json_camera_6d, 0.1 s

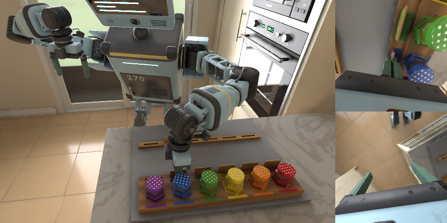R -381 -153 825, 0 82 58, 98 11 -16, 110. L 35 198 674, 0 82 58, 12 57 -81, 4. Base. Camera 608, 0 -82 -58
{"right": {"position": [-0.381, -0.153, 0.825], "rotation": [0.195, -0.566, 0.801, 0.981, 0.115, -0.158], "gripper": 0.110}, "left": {"position": [0.035, 0.198, 0.674], "rotation": [0.993, -0.065, 0.097, 0.117, 0.572, -0.811], "gripper": 0.004}, "base": [0.000, 0.000, 0.000]}

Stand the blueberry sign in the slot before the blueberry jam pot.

{"right": {"position": [-0.381, -0.153, 0.825], "rotation": [0.195, -0.566, 0.801, 0.981, 0.115, -0.158], "gripper": 0.110}, "left": {"position": [0.035, 0.198, 0.674], "rotation": [0.993, -0.065, 0.097, 0.117, 0.573, -0.811], "gripper": 0.018}, "base": [0.000, 0.000, 0.000]}
